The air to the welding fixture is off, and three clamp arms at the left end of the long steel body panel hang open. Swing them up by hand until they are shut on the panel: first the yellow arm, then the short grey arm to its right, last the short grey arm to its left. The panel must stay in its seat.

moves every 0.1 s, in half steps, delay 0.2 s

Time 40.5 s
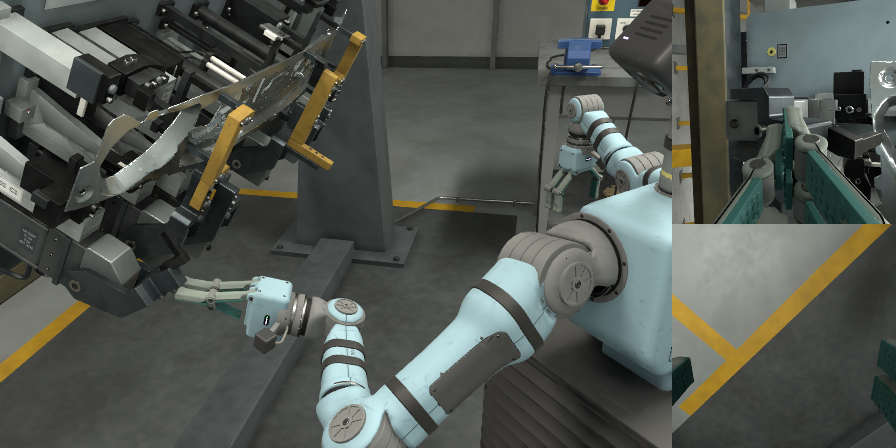C526 R637659589500600500412500453120e648621533 L442623445404473504526404492000e506639383

L500500496500500500500
L498500498502500506500
L494500498505498516500
L492500498508498527500
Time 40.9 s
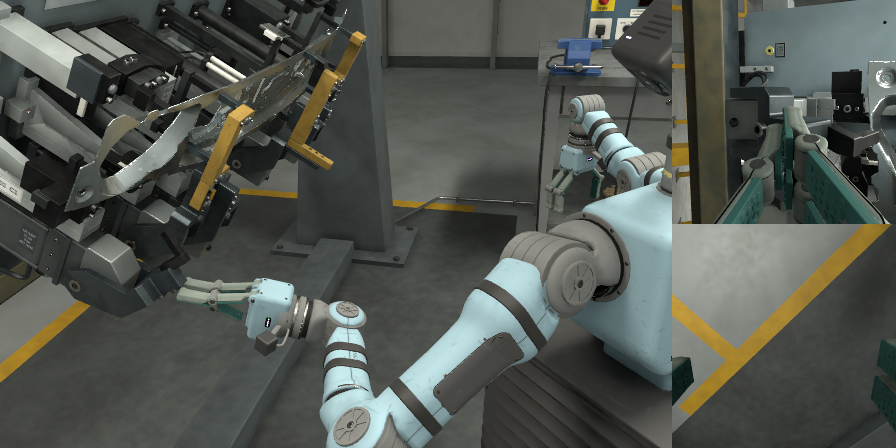C526 R638660589500600500412500453120e648621533 L443623445404473505527404491000e506639382

L490500495510498529500
L494496496509498521500
L496490496
L498486494
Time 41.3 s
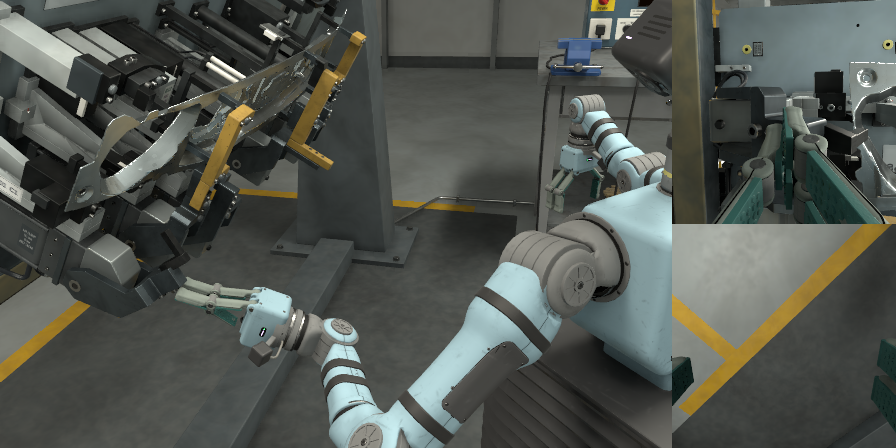C526 R638660589500600500412500453120e648621533 L442624445410457503543410487000e511648386

L498482494
L496480496
L496478496
L496474496
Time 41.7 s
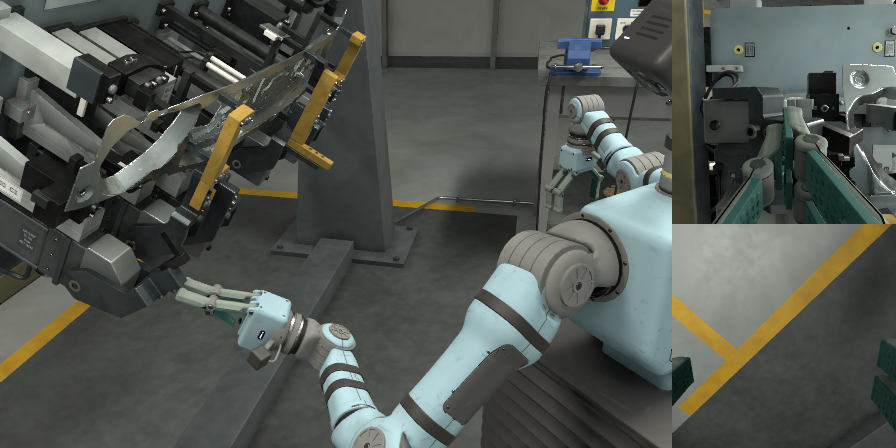C526 R638660589500600500412500453120e648621533 L442624445411455502544411486000e512649386

L494472496
L494468496502498504500
L494464496502498502500
L494462496502498502500
